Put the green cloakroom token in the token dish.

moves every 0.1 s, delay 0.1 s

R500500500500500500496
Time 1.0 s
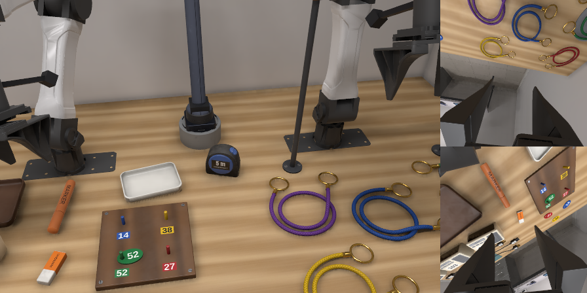C540 R417615378520591463592470475075 L572583379509587452599499516075

R506502497498497502500
R515505491495492504496
R525509485492489505500
R534513481490488506497
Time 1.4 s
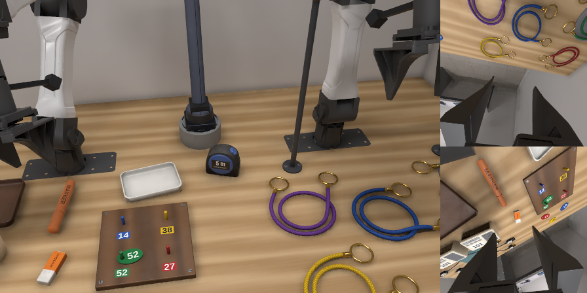C540 R422616375520590460595473485067 L572583379509587452599499516075

R540515478490489507500
R543516476490489507496
R544518475491488507500
R544521476491488507500
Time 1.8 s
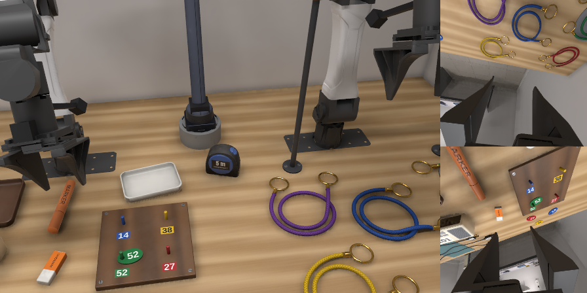C540 R439621366519585451598480504060 L572583379509587452599499516075

R544525477491487507500
R542529478491487506500
R536532480492487507500
R526532484492488507500
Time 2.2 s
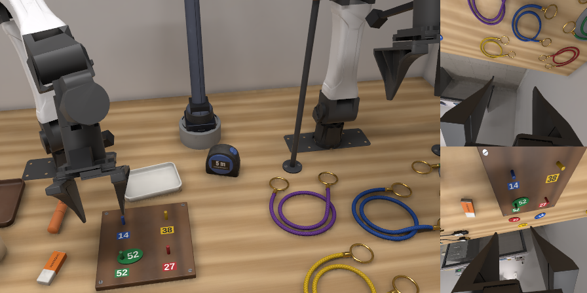C540 R455631358521580444597489522060 L572583379509587452599499516075

R516528489492489507500
R508523494493490506500
R503516497495492505500
R501510499
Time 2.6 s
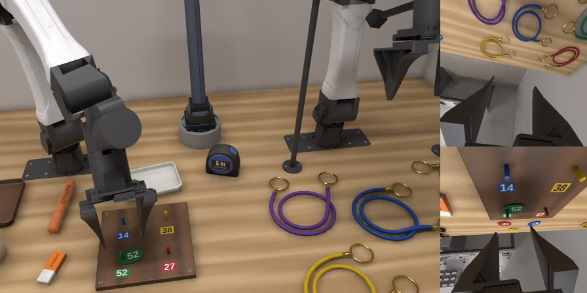C540 R459639354524576440594498535060 L572583379509587452599499516075

hold
hold
R499505501500500501500
R500509502500501498500
R501514504500502496500
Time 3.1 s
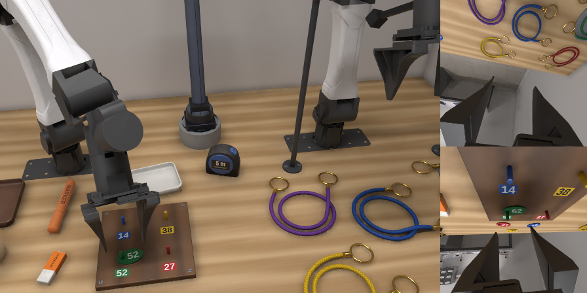C540 R459640354524576440594499535060 L572583379509587452599499516075

R502518504501503494500
R502518502501504493500
R502516501500503493500
R501515500500503495500
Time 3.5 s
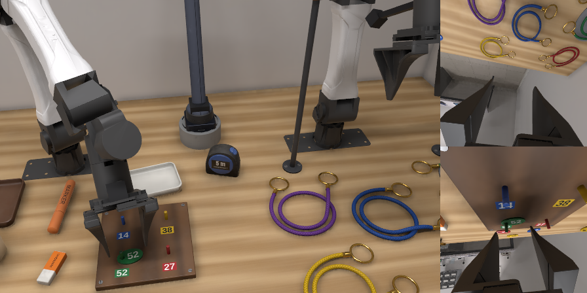C540 R460645355527575439594492532060 L572583379509587452599499516075

R500513500
R500510500
hold
R499508500
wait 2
R499508500501501499480
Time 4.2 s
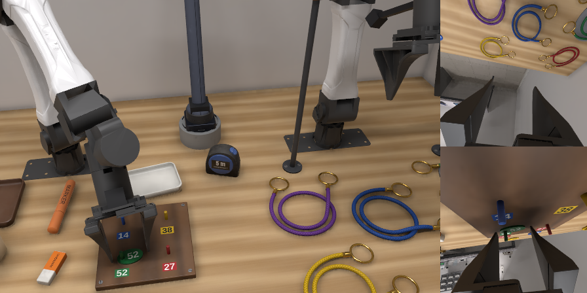C540 R460648355528574438595490530060 L572583379509587452599499516075

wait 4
R499508502501500500495
hold
R499508502
hold
R499504501
R499497501
R500490501500500500500
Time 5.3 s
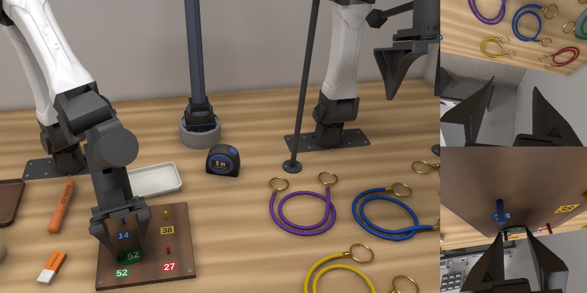C540 R460648355528573438595489530044 L572583379509587452599499516075

R500484500
R501479499
R501478499
R500477499
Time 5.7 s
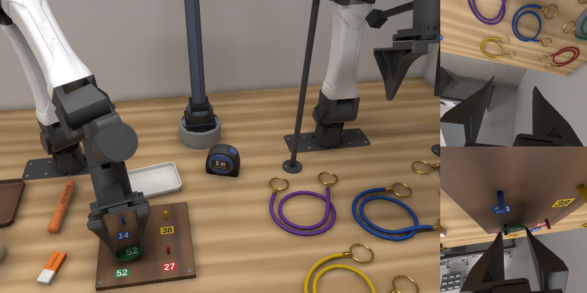C540 R460643355528574439595489530044 L572583379509587452599499516075

R501477499
R501481499
R501487499
hold
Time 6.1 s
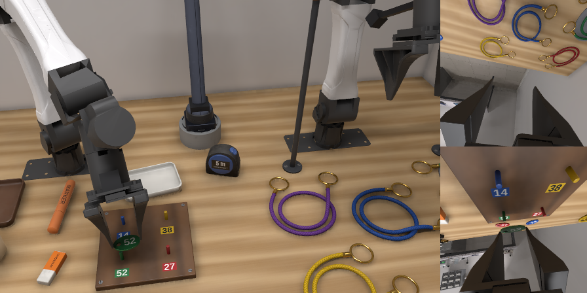C540 R460638355528574439595489530044 L572583379509587452599499516075

hold
hold
R502491510499497499500
R503487522499494500500
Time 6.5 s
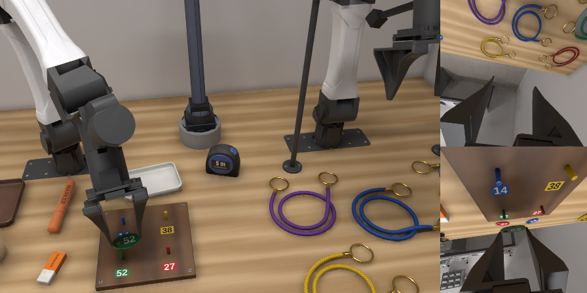C540 R460637355528574439595489530044 L572583379509587452599499516075

R503487535499492500500
R502493545501491501500
R500499552502491502500
R499501556502492503500
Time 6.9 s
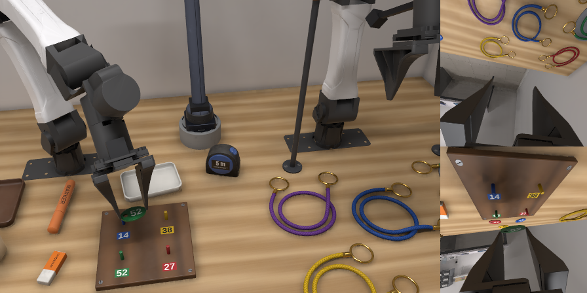C540 R463631371537573442590489542044 L572583379509587452599499516075

R498505557502492502500
R498510556501492502500
R498518552501492502500
R499525546500492503500
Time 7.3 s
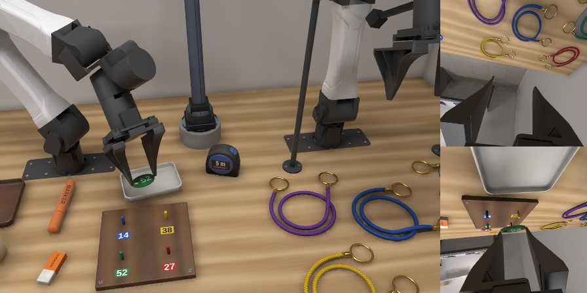C540 R464634393543574448584488552044 L572583379509587452599499516075

R498531535500492503500
R497533523500493502500
R498531512500494501500
R499525505500496500500
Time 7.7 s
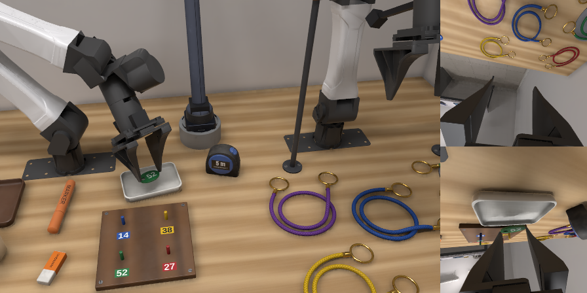C540 R463644403545576453580490560044 L572583379509587452599499516075

R501518502500497500500
R501513501
hold
R500505502
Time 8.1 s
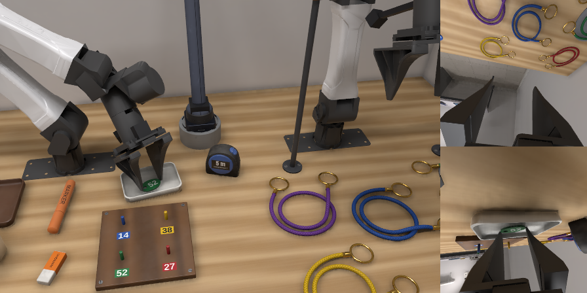C540 R464650404546575453578490561044 L572583379509587452599499516075

hold
hold
R500503501500499500510
hold
hold
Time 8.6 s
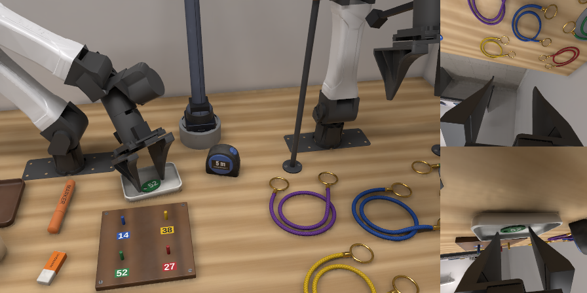C540 R464650404547575453578490562054 L572583379509587452599499516075

hold
R500499501
R500491501
R500480501
R502468501
R504461501500499500510
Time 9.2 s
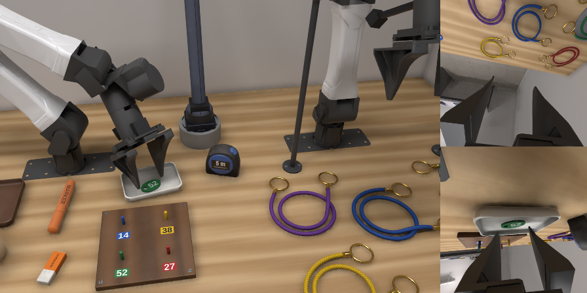C540 R464644404546576453578490562054 L572583379509587452599499516075

R504458500
R504461500500499500511
R504468500
R502479501
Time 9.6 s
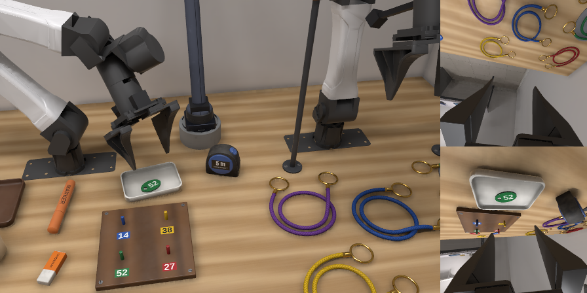C540 R466630403547575453578490562075 L572583379509587452599499516075

R501489501
hold
hold
hold
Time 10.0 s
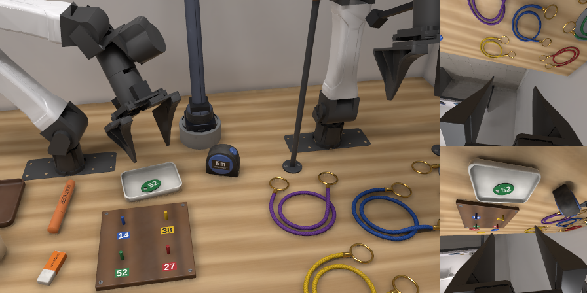C540 R466628403547575453578490562075 L572583379509587452599499516075

hold
hold
hold
hold
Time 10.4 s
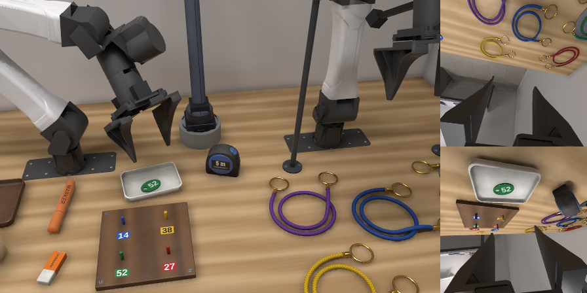C540 R466628403547575453578490562075 L572583379509587452599499516075

hold
hold
hold
hold
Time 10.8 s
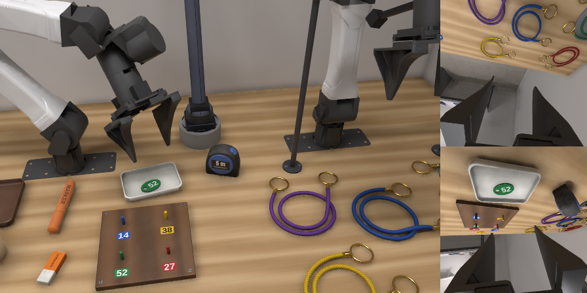C540 R466628403547575453578490562075 L572583379509587452599499516075

done
